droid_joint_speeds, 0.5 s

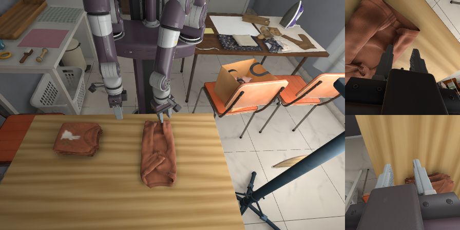R joints -8 8 68 91 1 4 -89, 371 -147 884, 15 2 -99, 98 10 15, 40. L joints -26 20 68 69 -15 26 -110, 382 60 863, 1 12 -99, -50 86 10, 34. Torso joints 777. Base. Camera 900 8 1528, -62 11 -78, 7 99 8

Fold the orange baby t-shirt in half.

[-0.27, -0.04, 0.18, -0.11, 0.17, -0.08, -0.12, 0.55, 0.08, -0.21, 0.11, 0.27, 0.09, -0.39, 0.42, 0.57, -0.006, 0.000, 0.000, 0.000]
